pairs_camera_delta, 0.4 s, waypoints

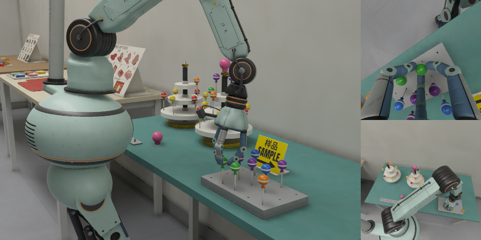R 121 110 1206, -20 97 12, 50 -1 87, 22, tips 0 -18 146, 18 11 146, -15 9 146. Base. Camera 499, 0 -97 -24

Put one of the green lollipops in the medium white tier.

position x=-1 y=-42 z=-6 rotation rx=+0.0 ry=-0.5 rz=-0.2 grip=-15 thumb thumb_x=+0 thumb_y=+7 thumb_z=-3 index index_x=-8 index_y=-5 index_z=-4 middle middle_x=+6 middle_y=-3 middle_z=-3
